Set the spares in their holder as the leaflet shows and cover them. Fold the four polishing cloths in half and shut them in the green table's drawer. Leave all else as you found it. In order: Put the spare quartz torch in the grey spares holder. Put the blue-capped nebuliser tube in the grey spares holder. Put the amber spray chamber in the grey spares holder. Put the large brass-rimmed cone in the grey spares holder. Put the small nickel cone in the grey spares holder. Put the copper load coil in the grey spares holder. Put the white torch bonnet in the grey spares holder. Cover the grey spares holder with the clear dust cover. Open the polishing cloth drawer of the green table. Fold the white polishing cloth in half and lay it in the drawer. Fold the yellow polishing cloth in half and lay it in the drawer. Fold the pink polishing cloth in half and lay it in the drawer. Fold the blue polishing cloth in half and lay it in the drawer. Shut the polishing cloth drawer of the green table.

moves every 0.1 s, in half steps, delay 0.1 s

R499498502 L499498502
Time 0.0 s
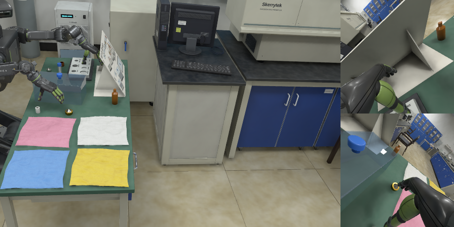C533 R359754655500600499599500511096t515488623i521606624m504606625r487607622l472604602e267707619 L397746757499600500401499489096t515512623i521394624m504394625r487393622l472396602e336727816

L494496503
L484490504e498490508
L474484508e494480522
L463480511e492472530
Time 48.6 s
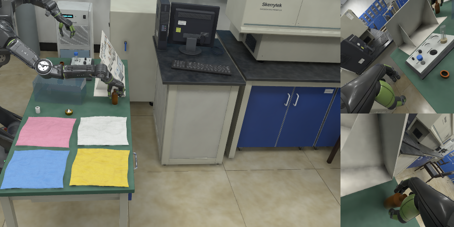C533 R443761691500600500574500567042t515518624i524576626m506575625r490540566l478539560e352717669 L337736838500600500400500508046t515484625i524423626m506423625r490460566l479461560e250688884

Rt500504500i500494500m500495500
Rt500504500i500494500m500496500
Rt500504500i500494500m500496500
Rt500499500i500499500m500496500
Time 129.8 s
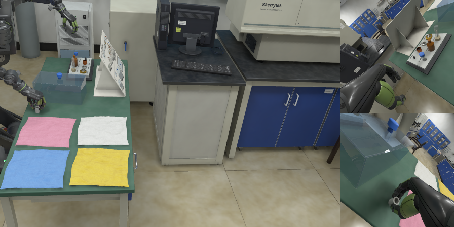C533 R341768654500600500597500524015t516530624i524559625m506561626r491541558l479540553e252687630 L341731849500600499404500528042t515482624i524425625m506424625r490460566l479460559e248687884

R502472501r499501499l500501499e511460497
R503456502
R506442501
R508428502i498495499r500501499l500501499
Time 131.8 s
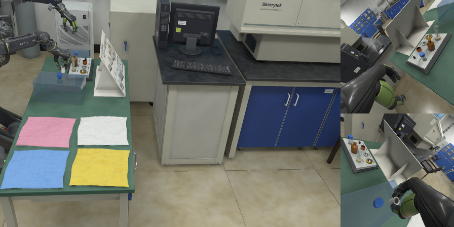C533 R369722694499600500580501560015t515530624i524559625m506561625r490543556l478542551e296677624 L341731849500600499404500528042t515482624i524425625m506424625r490460566l479460559e248687884

R514500582500480500500 L497498501
R512500583500480500500
R510500582501482498500
R509500584501482498500
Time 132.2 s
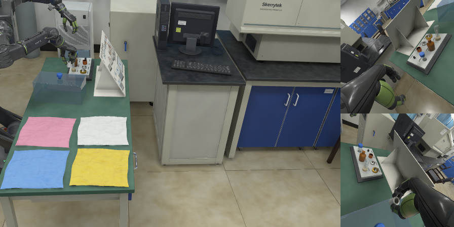C533 R373722712499600500570500571015t515530624i524559625m506561625r490543556l478542551e316685628 L341731849499600499404500528042t515482624i524425625m506424625r490460566l479460559e248687884

R507500583500482500500
R504502584500482500500
R504502584501482498500e571522557
R503502583503482499500
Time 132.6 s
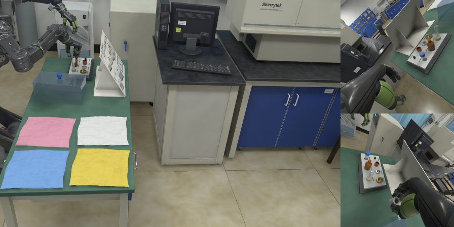C533 R374723728499600500561501579015t515530624i524559625m506561625r490543556l478542551e335693639 L341731849499600499404500528042t515482624i524425625m506424625r490460566l479460559e248687884

R501502582500484500500
R500504583500484500500
R501504582501484498500
R501504582501484498500
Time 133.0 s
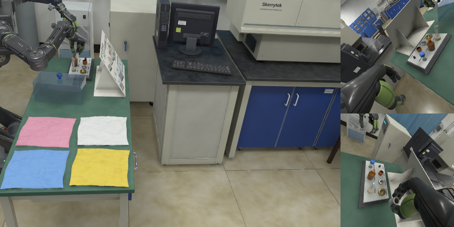C533 R376724748499600500549500587015t515530624i524559625m506561625r490543556l478542551e348697654 L341731849499600499404500528042t515482624i524425625m506424625r490460566l479460559e248687884

R499504581501484498500
R498504582500484500500
R498506582502484501500
R498508580503484499500
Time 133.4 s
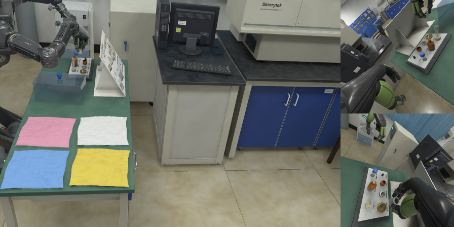C533 R376725767499600500538501593015t515530624i524559625m506561625r490543556l478542551e358700670 L341731849499600499404500528042t515482624i524425625m506424625r490460566l479460559e248687884

R498510580501484498500
R498510580501484498500e518500576
R498512580501486498500
R497516577501488498500t500512497i499494498m500493497
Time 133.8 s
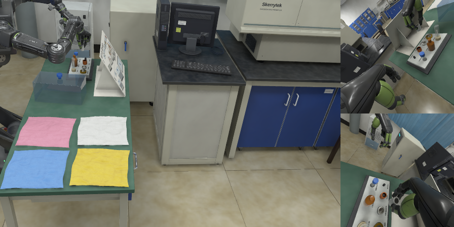C533 R376728785500600500526500597015t515530624i524559625m506561625r490543556l478542551e363702687 L341731849499600499404500528042t515482624i524425625m506424625r490460566l479460559e248687884

R495522576503488499500t500514496
R496528574502490501500t501515496i499493498m500492497
R496534570500492500500
R496544562
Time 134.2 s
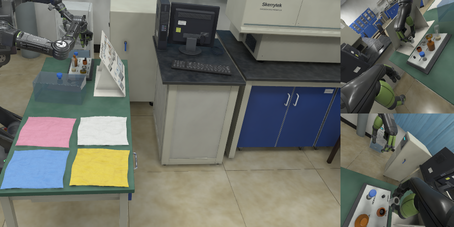C533 R376734802499600500518500598014t515531624i524559625m507561626r490543556l478542551e364704703 L341731849499600499404500528042t515482624i524425625m506424625r490460566l479460559e247687884

R496554551501496498500t501514496m499492496
R496560530
R497558510
R498544499t501512496i499495498m500493497
